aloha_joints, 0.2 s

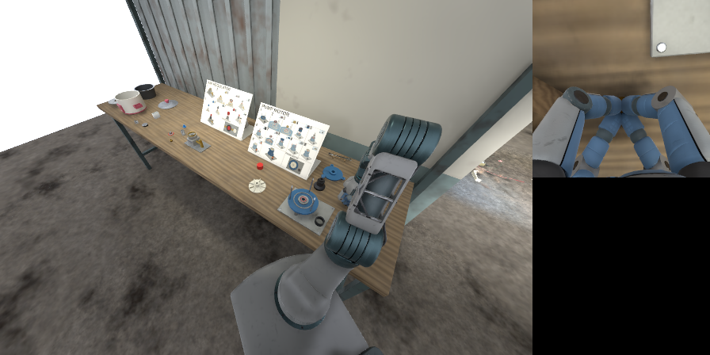R joints 74 -21 23 122 0 35 -33, 304 -421 24, 0 0 -100, 94 -33 0, 4, tips 0 -12 155, 12 0 154, 0 11 155, -11 0 155. Torso joints 582. Base. Camera 13 132 733, 62 -27 -74, -39 -92 0
[1.289, -0.366, 0.403, 2.136, 0.001, 0.604, -0.585, 0.03, 0.000, -0.012, 0.155, 0.012, 0.000, 0.154, 0.000, 0.011, 0.155, -0.011, 0.000, 0.155, 0.582, 0.000, 0.000, 0.000]

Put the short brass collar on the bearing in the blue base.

[1.289, -0.365, 0.372, 2.136, 0.001, 0.633, -0.585, 0.00, 0.000, -0.003, 0.150, -0.002, 0.000, 0.146, 0.000, -0.004, 0.146, 0.005, 0.000, 0.146, 0.582, 0.000, 0.000, 0.000]
